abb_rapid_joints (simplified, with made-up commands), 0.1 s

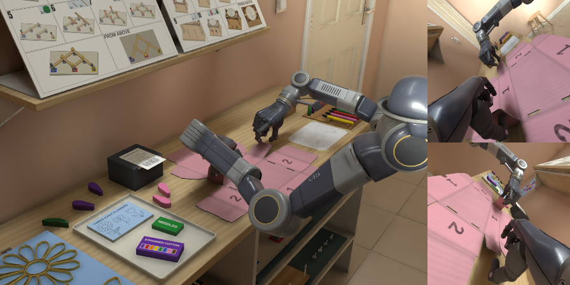R joints 31 53 -43 55 84 -81 -83, 598 -148 34, 17 26 -95, 10 96 27, 30, tips 16 16 107, 16 78 108, 6 44 74, -10 40 66, -22 39 60. L joints 27 53 -48 60 85 -74 -75, 595 82 44, 17 -25 -95, -9 96 -27, 30, tips 16 -16 107, 16 -78 108, 6 -44 74, -10 -40 66, -22 -39 60. Torso joints 540. Base. Camera -114 1087 727, 54 -72 -44, -80 -60 2
T_ROB_R: MoveAbsJ [30.9,52.5,-42.7,55.4,83.9,-80.8,-83.1], v10, fine, tool0;
T_ROB_R: g_MoveTo 30.4;
T_ROB_R: Set_thumb [16.0,15.6,107.0];
T_ROB_R: Set_index [15.8,78.3,107.9];
T_ROB_R: Set_middle [6.0,43.7,74.0];
T_ROB_R: Set_ring [-10.0,40.5,65.7];
T_ROB_R: Set_little [-21.7,39.3,59.8];
T_ROB_L: MoveAbsJ [27.0,53.1,-48.4,60.2,84.8,-74.1,-75.1], v10, fine, tool0;
T_ROB_L: g_MoveTo 30.1;
T_ROB_L: Set_thumb [15.7,-15.9,107.2];
T_ROB_L: Set_index [15.8,-78.3,107.9];
T_ROB_L: Set_middle [6.2,-43.6,74.2];
T_ROB_L: Set_ring [-10.0,-40.2,65.9];
T_ROB_L: Set_little [-21.7,-39.3,59.7];
Set_torso [540.3];
Set_base [0.0,0.0,0.0];

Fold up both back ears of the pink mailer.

T_ROB_R: MoveAbsJ [29.6,50.6,-43.0,54.2,83.1,-78.6,-84.8], v200, fine, tool0;
T_ROB_R: g_MoveTo 30.2;
T_ROB_R: Set_thumb [15.8,15.3,107.2];
T_ROB_R: Set_index [15.3,78.7,107.5];
T_ROB_R: Set_middle [6.3,43.7,73.9];
T_ROB_R: Set_little [-21.5,39.3,59.9];
T_ROB_L: MoveAbsJ [27.0,53.0,-48.4,60.2,84.8,-74.1,-75.2], v10, fine, tool0;
T_ROB_L: g_MoveTo 30.5;
T_ROB_L: Set_thumb [15.6,-15.6,107.2];
T_ROB_L: Set_index [15.3,-78.7,107.5];
T_ROB_L: Set_middle [6.2,-43.5,73.8];
T_ROB_L: Set_ring [-10.0,-40.4,65.8];
T_ROB_L: Set_little [-21.5,-39.3,59.8];
